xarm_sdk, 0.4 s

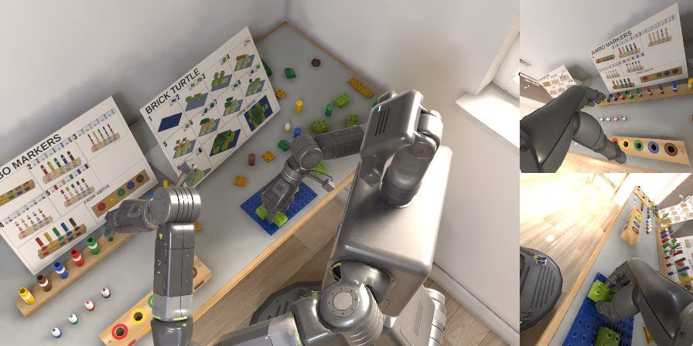R 235 -157 29, -1 0 -100, 46 89 -1, 13, tips 15 28 124, 15 68 125, 7 45 63, -10 43 56, -22 42 51. L 469 136 336, 0 0 -100, -100 0 0, 96, tips 15 12 123, 21 -106 124, 4 -106 125, -13 -107 122, -28 -104 102. Base. Camera 92 596 1455, 14 -51 -85, -95 -32 4
right.set_servo_cartesian([235.1, -156.6, 29.2, -179.6, -0.3, 152.6])
right.set_gripper_position(119)
right.move_thumb(15.0, 28.0, 124.1)
right.move_index(15.0, 68.1, 125.0)
right.move_middle(6.5, 44.9, 62.7)
right.move_ring(-9.8, 42.8, 55.8)
right.move_little(-22.0, 41.9, 50.5)
left.set_servo_cartesian([469.2, 135.9, 335.5, 179.9, 0.0, -90.0])
left.set_gripper_position(850)
left.move_thumb(15.1, 12.0, 123.1)
left.move_index(21.1, -105.7, 124.2)
left.move_middle(4.0, -106.2, 125.3)
left.move_ring(-12.5, -106.9, 121.5)
left.move_little(-28.1, -104.4, 102.2)
base.move(0.0, 0.0, 0.0)

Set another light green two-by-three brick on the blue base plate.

right.set_servo_cartesian([234.1, -158.8, 28.5, -179.7, -0.3, 152.9])
right.set_gripper_position(2)
right.move_thumb(17.9, 57.8, 113.1)
right.move_index(19.2, 39.7, 114.3)
right.move_middle(6.5, 44.9, 62.6)
right.move_ring(-9.9, 43.0, 55.8)
right.move_little(-21.7, 41.9, 50.4)
left.set_servo_cartesian([469.4, 136.1, 335.4, 179.9, 0.0, -90.0])
